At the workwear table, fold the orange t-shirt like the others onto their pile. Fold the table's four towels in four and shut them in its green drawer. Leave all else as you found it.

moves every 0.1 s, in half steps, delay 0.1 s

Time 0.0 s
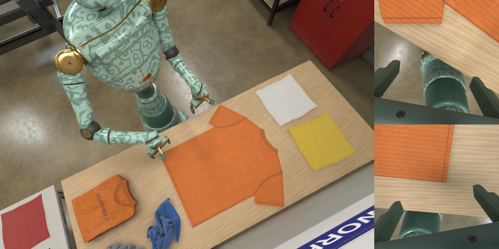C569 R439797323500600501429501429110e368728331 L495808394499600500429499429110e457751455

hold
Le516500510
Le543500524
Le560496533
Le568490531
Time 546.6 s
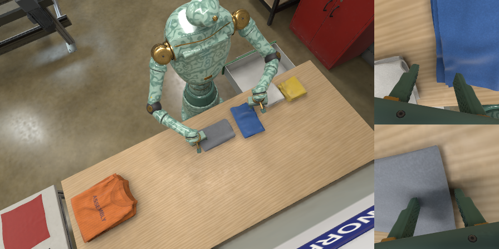C569 R497847349526596513414529458055e426789387 L586824397513599506401513499055e609781459

R504500503503500496500
R504500505504500494494
R504498503503500492500
R505498502505500491493
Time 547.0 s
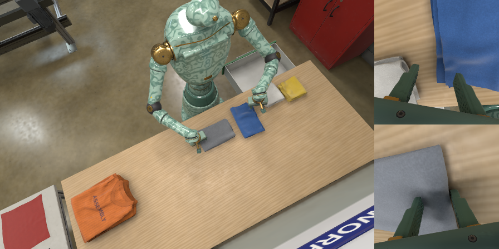C569 R498846349530594514415533458044e426789387 L586825397513599506401513499055e609781459

R506500504506500488500
R506500504506500488495
R504498505506500488500
R506498504506500488494
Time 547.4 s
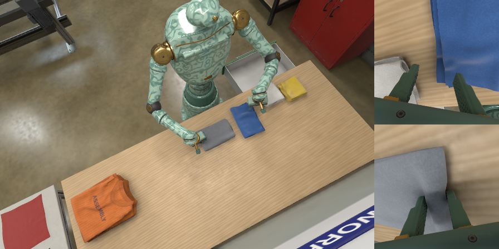C569 R499846350538591519419542460032e425790388 L586825397513599506401513499055e609781459

R506500504506502488500
R506500504506500488494
R504498505504500489500
R504498505504500489500
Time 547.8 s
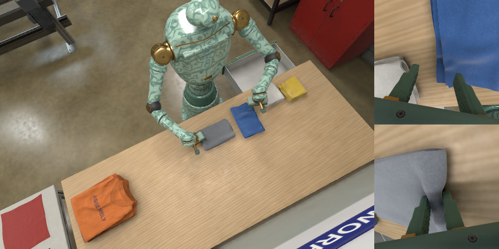C569 R500846351545586522422550462021e425791390 L586825397513599506401513499055e609781459

R504498503
hold
hold
hold
R500500500500500500494
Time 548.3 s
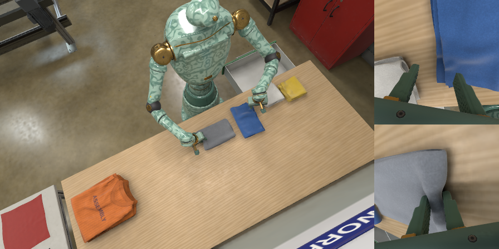C569 R501846351548585523424553463021e425791390 L586825397513599506401513499055e609781459

hold
hold
hold
R499498503500500500491
R501500502500500500491
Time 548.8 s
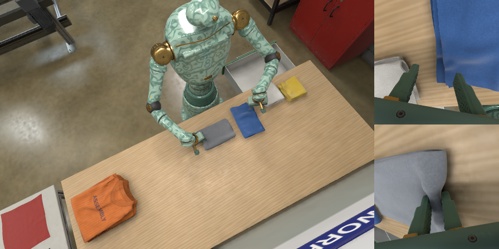C569 R501846351548585523424553463014e425791390 L586825397513599506401513499055e609781459

R500500500500500500497
R500500500
hold
R501500502500500500492
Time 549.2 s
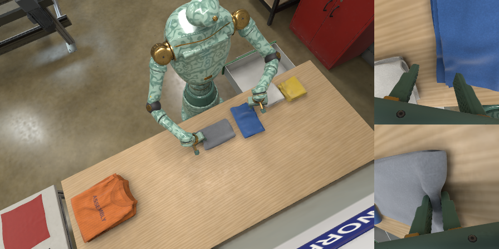C569 R501846351548585523424553463015e425791390 L586825397513599506401513499055e609781459

hold
hold
hold
R498502501500500500494
hold
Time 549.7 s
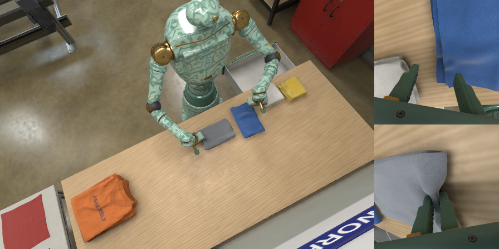C569 R501846351548585523424553463010e425791390 L586825397513599506401513499055e609781459

R498502501500500500495
R498502501500500500495
R498502501501500502495
hold
hold
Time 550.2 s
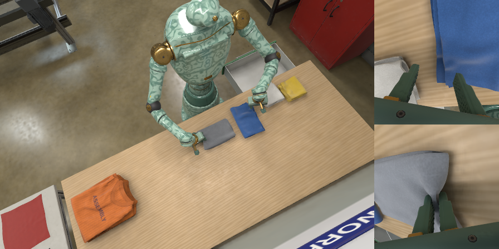C569 R501846351548585523424553463009e425791390 L586825397513599506401513499055e609781459

hold
hold
R504484505499500503500
R510466506497500504500
R512458506497500504500
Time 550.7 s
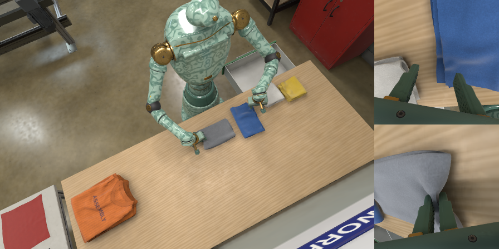C569 R502842352546586522423551463009e424790389 L586825397513599506401513499055e609781459

R514456506497500504500
R518452509497500508500
R523446511496500511500
R524446513496500511500
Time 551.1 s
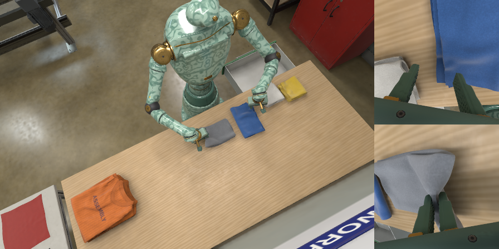C569 R506832353541589520420546461009e425786385 L586825397513599506401513499055e609781459

R524446513495500509500
R524444513495498509500
R524444513494498512500
R527446514494500514500
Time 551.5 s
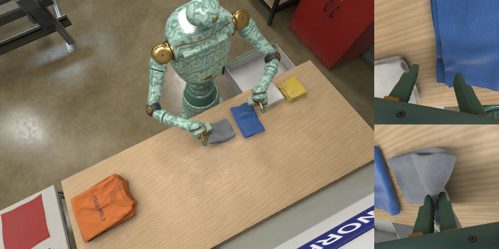C569 R511820356534593516417538459009e428780380 L586825397513599506401513499055e609781459

R529446515494500514500
R532444516493500517500e546466471
R532444516493500517500
R532446516493500517500
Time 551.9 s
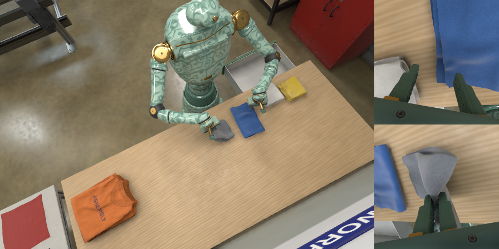C569 R518809359523597511413525458009e438773373 L586825397513599506401513499055e609781459

R529444515493500517500
R524440513493500517500
R518438509492500515500
R515436508494500514500
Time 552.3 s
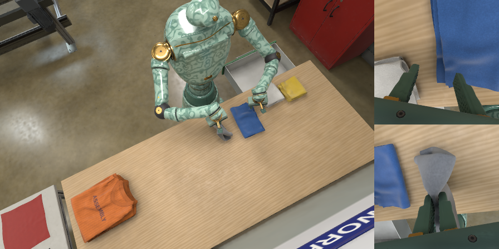C569 R523796362511599505411512457009e447760368 L586825397513599506401513499055e609781459

R513438509495500513500
R509462505495500509500
R503486501
R499498503
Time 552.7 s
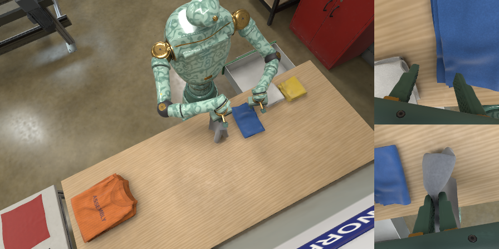C569 R525788363505600502410505456009e452751366 L586825397513599506401513499055e609781459

hold
hold
hold
hold
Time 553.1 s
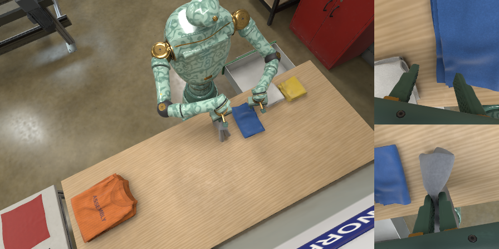C569 R525788363505600502410505456009e452751366 L586825397513599506401513499055e609781459

hold
hold
hold
hold
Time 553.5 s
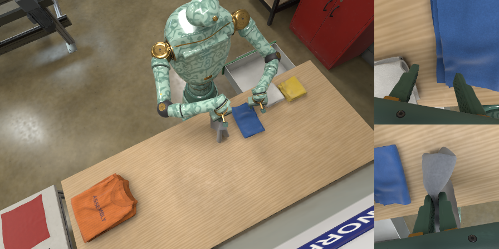C569 R525788363505600502410505456009e452751366 L586825397513599506401513499055e609781459

hold
hold
hold
hold
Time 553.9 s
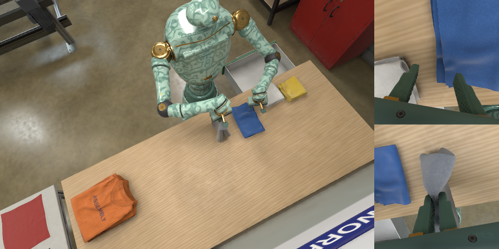C569 R525788363505600502410505456009e452751366 L586825397513599506401513499055e609781459

hold
hold
hold
hold
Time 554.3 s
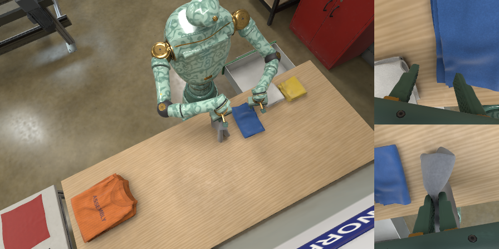C569 R525788363505600502410505456009e452751366 L586825397513599506401513499055e609781459

hold
hold
hold
hold
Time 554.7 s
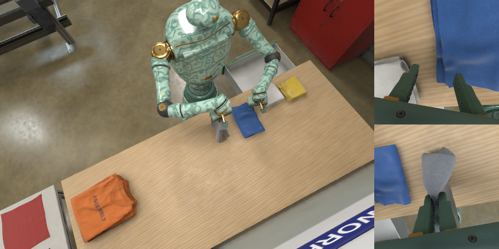C569 R525788363505600502410505456009e452751366 L586825397513599506401513499055e609781459

hold
hold
hold
hold
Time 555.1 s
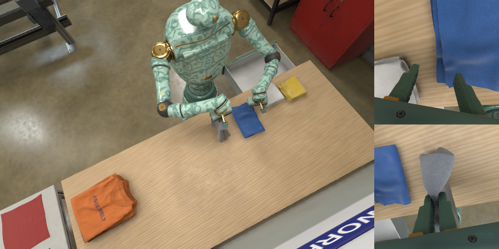C569 R525788363505600502410505456009e452751366 L586825397513599506401513499055e609781459

hold
hold
hold
hold
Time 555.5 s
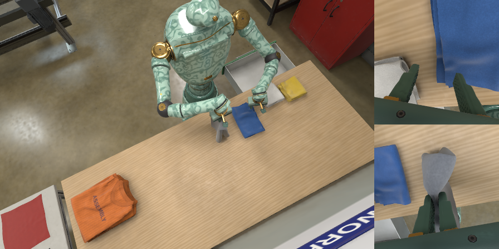C569 R525788363505600502410505456009e452751366 L586825397513599506401513499055e609781459

hold
hold
hold
hold
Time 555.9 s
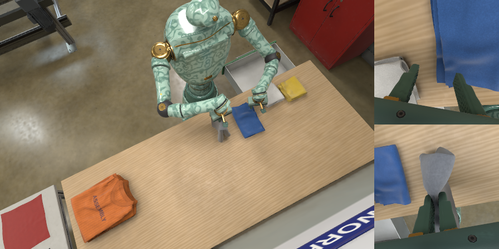C569 R525788363505600502410505456009e452751366 L586825397513599506401513499055e609781459

hold
hold
hold
R475496494499500503500e482502500 L488500493499494498500
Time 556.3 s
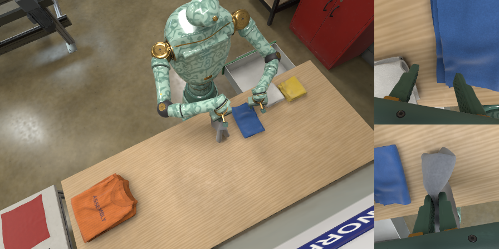C569 R525788363505600502410505456009e452751366 L586825397513599506401513499055e609781459

R451492490 L474502484500490496500
R438490488500500504500 L470502479501488493500
R439490489498500505500 L470502479501488493500
R442490490498500505500 L473500480499490494500
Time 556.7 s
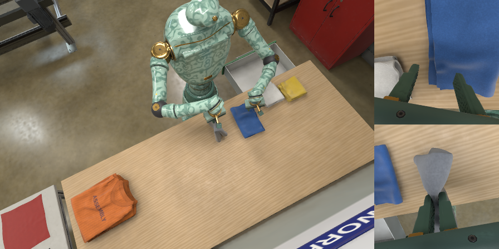C569 R513787360503600501410503456009e442749365 L580825392516598508402517491055e605780452

R442490490498500505500 L472502483499490494500
R441488488e453496505 L472502483499488494500
R439490489500500504500 L471502481500488496500
R439494489 L471502481500490496500
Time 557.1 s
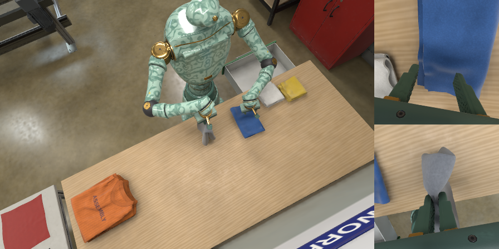C569 R501785358501600500410501456009e431748366 L574826388520598510404521483055e600779445

R437496488499500503500 L472504483500490496500
R435496489 L470504483499490494500e468502475
R435496489 L470504483499490494500
R435496489 L470504483497490495500
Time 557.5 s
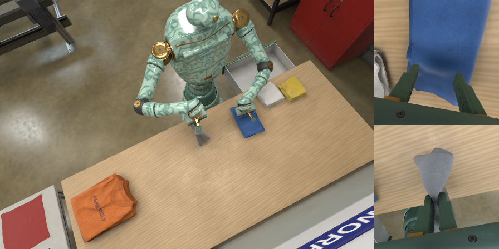C569 R487784355500600500410500456009e418747370 L568827384523597512407526475055e593779440

R435496489 L472504483497490495500
R435496489 L470504483500492496500
R439496489e454502524 L471504485500492496500
R463496493 L482502491
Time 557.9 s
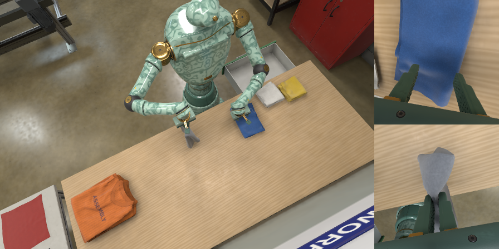C569 R473783353500600500410500456009e407747375 L562828381526596513410529469055e586777435

R488498499
L500500500498500501500
hold
hold
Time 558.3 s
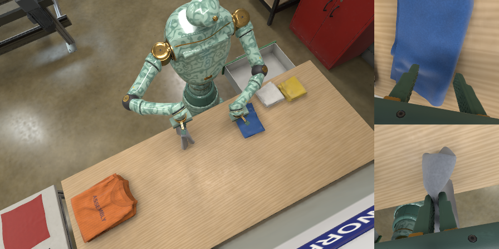C569 R472783352500600500410500456009e406747376 L561829380526596513410529468055e586777434

L501498502
hold
hold
hold
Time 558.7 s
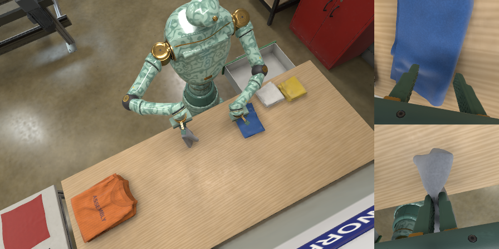C569 R472783352500600500410500456009e406747376 L561828380526596513410529468055e586777434

hold
hold
hold
hold
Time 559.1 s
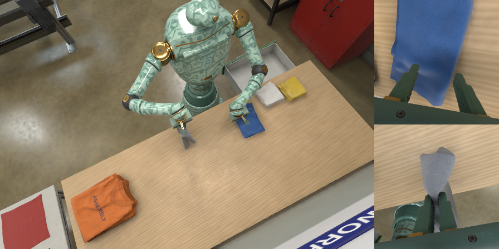C569 R472783352500600500410500456009e406747376 L561828380526596513410529468055e586777434

hold
hold
hold
hold
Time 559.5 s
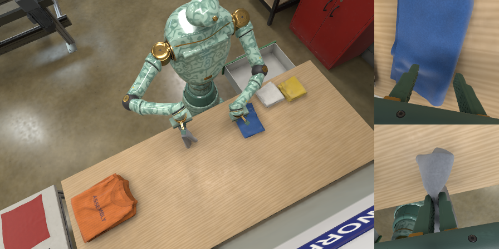C569 R472783352500600500410500456009e406747376 L561828380526596513410529468055e586777434

hold
hold
hold
hold
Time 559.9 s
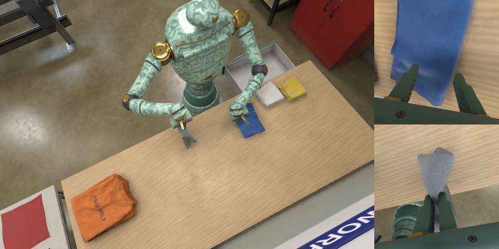C569 R472783352500600500410500456009e406747376 L561828380526596513410529468055e586777434

hold
hold
hold
hold
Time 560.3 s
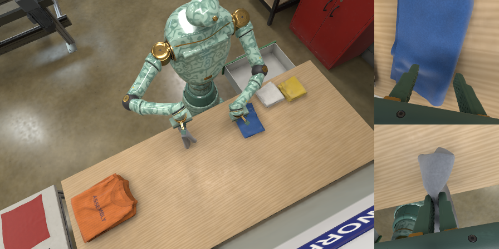C569 R472783352500600500410500456009e406747376 L561828380526596513410529468055e586777434

hold
hold
hold
hold
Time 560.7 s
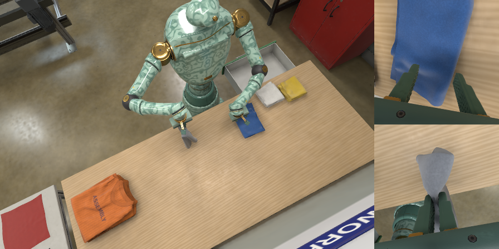C569 R472783352500600500410500456009e406747376 L561828380526596513410529468055e586777434

hold
hold
hold
hold
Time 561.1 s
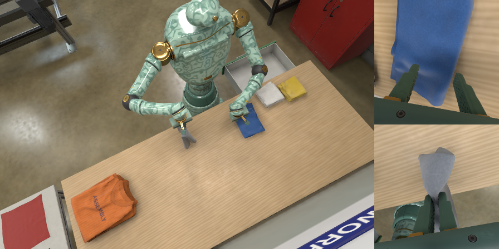C569 R472783352500600500410500456009e406747376 L561828380526596513410529468055e586777434

hold
hold
hold
hold
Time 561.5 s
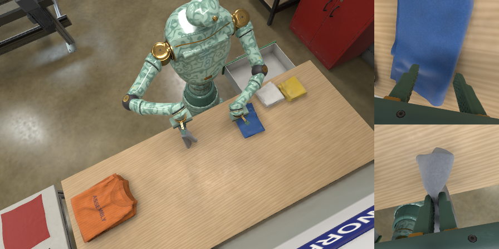C569 R472783352500600500410500456009e406747376 L561828380526596513410529468055e586777434

L500520500500498500500
L500542500
L498552501500498500500
L498550501
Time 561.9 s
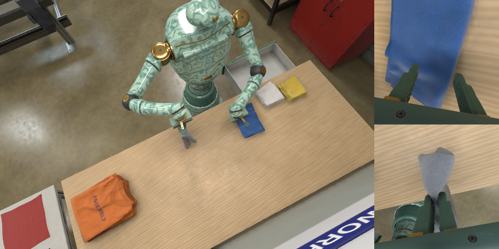C569 R472783352500600500410500456009e406747376 L561836380526596514410529467055e583781436

L498542501
L500534500497500499500
L501532502
L501530502
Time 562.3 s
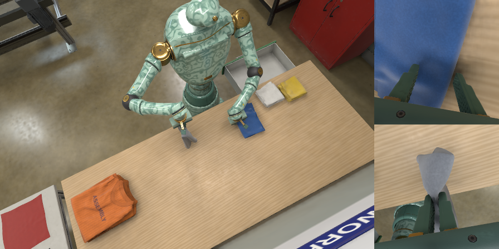C569 R472783352500600500410500456009e406747376 L561845380526596513411529466055e580784437

L500518500
hold
hold
hold
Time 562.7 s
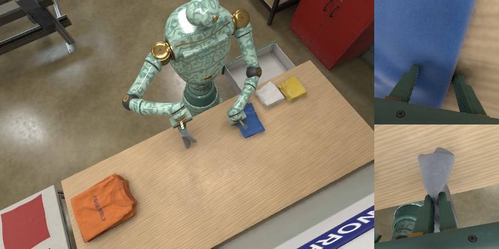C569 R472783353500600500410500456009e406747376 L561847380527596513410529466054e580785437

L501502502501500497496
L504502503504500494490
L506502504505498491500
L509500505505498491492
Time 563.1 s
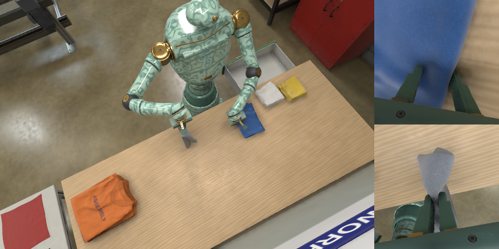C569 R472783352500600500410500456009e406747376 L561847380530594515412533467045e578785436

L512502506506500488500
L509500505505500487495
L510500506506500486500
L509500505507500488494
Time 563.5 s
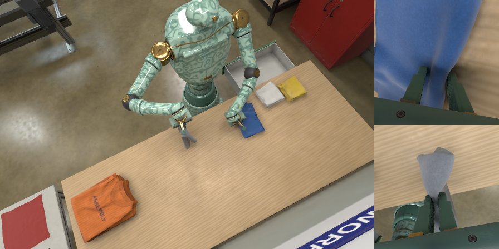C569 R472783352500600500410500456009e406747376 L563847381538591518415542468032e575784434

L509500505506500488500
L509498505506500488494
L509500505506500488500
L505498502504500489500
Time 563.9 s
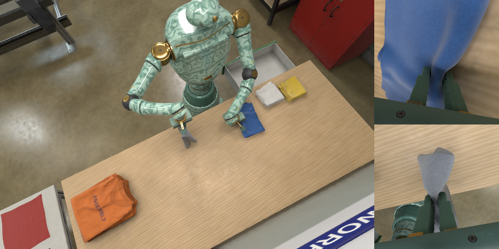C569 R472783352500600500410500456009e406747376 L564847382545586522419550470021e572783433

hold
hold
L501500502500500500494
hold
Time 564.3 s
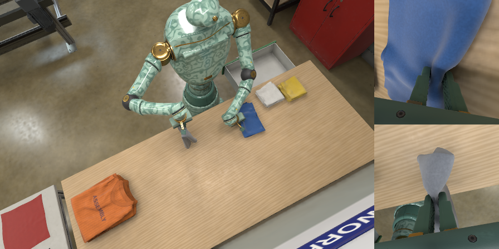C569 R472783352500600500410500456009e406747376 L565846382548585523420553471016e571783432

hold
L500500500500500500493
hold
hold
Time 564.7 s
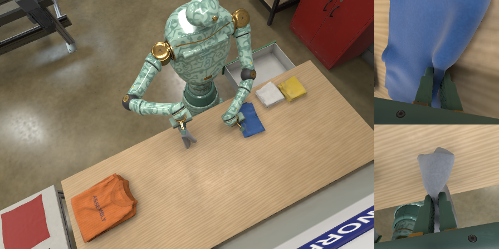C569 R472783352500600500410500456009e406747376 L565846382548585523420553471012e570783432

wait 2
L499500503500500500490
hold
L499504503501500502497
L499504503501500502495
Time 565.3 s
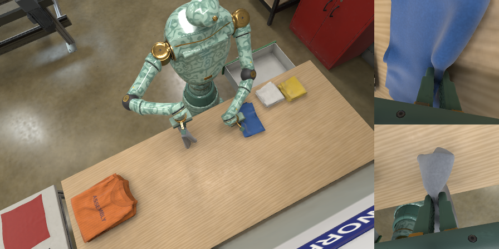C569 R472783352500600500410500456009e406747376 L565846382548584523421553471010e570783432

L501502502500500500495
hold
hold
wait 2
L502486504499500503500
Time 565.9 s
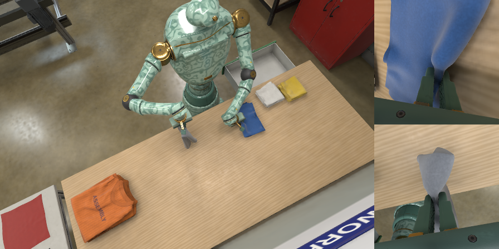C569 R472783352500600500410500456009e406747376 L565846382548584523421553471010e570783432

L507468505498500505500
L510458506498500505500
L510456506498500505500
L512454507497498508500e549474501
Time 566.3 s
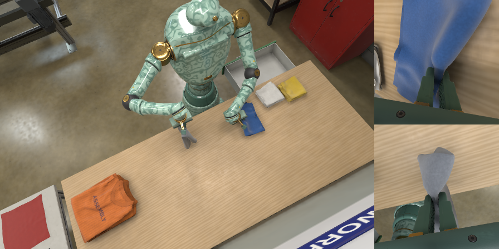C569 R472783352500600500410500456009e406747376 L566838383545587521418549470010e578782434

L518454509496498511500e563460501
L521454512495498513500e567456505
L522452514494498514500e564456509
L521452512494498514500e561458511
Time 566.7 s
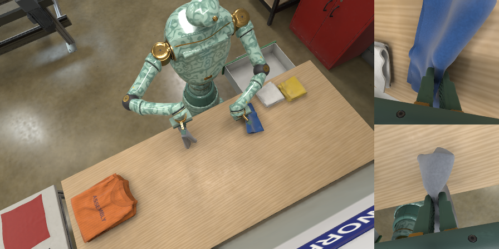C569 R472783352500600500410500456009e406747376 L571828385537591517415541467009e592773435

L520452510494496514500e553464514
L520456510494496516500
L521460512493496517500
L521462512493498517500
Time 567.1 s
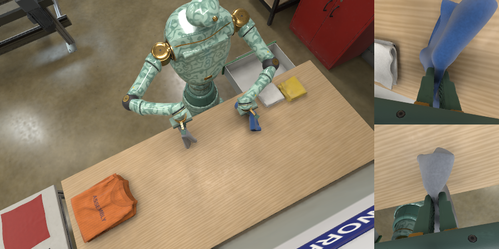C569 R472783352500600500410500456009e406747376 L575819387526596513411529463009e603768440

L521460512493498517500
L520460510493496517500
L518460509490496516500
L515458508492496515500
